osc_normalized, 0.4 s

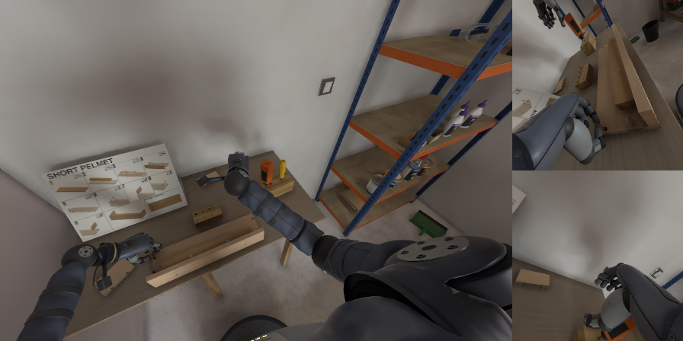R 619 -166 1073, 39 -14 -91, 85 -31 42, 58, tips 15 10 124, 21 83 125, 4 84 125, -12 84 122, -27 86 109. L 510 217 884, 2 -8 -100, -35 94 -8, 0, tips 18 -35 106, 19 -53 107, 7 -45 64, -10 -43 57, -21 -41 52. Base. Camera 124 -33 1603, 63 -28 -72, -41 -91 0

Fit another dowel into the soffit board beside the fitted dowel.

[0.000, 0.000, 0.000, 0.000, 0.000, 0.000, -0.22, 0.000, 0.000, 0.000, 0.000, 0.000, 0.000, 0.000, 0.000, 0.000, 0.000, 0.000, 0.000, 0.000, 0.000, 0.000, 0.002, 0.002, -0.034, -0.003, 0.017, -0.001, 1.00, 0.000, 0.000, 0.000, 0.000, 0.000, 0.000, 0.000, 0.000, 0.000, 0.000, 0.000, 0.000, 0.000, 0.000, 0.000, 0.000, 0.000, 0.000]
